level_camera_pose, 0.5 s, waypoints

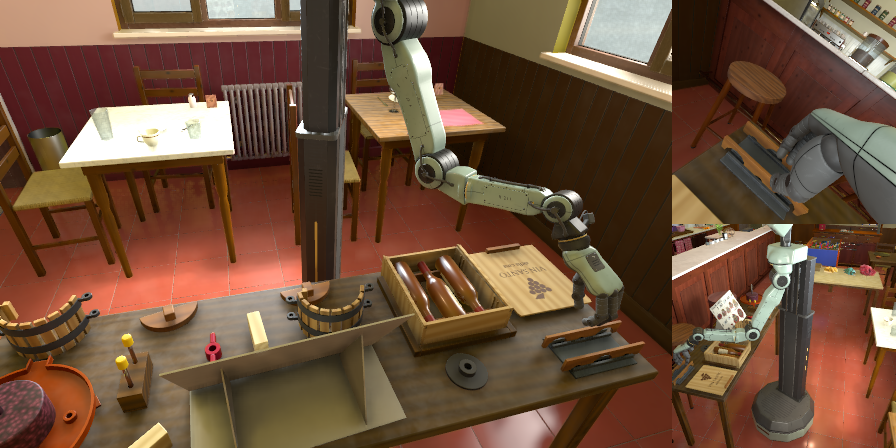R 623 701 679, 9 100 -3, 42 -6 -91, 26, tips 19 34 149, 27 78 150, 5 79 150, -16 79 145. Base. Camera 810, 1 57 82, 100 -2 0
R656675420509600497542494409026t500500500i500500500m500500500r500500500 B500500500

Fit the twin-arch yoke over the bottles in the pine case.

R659676419510599498536494407026
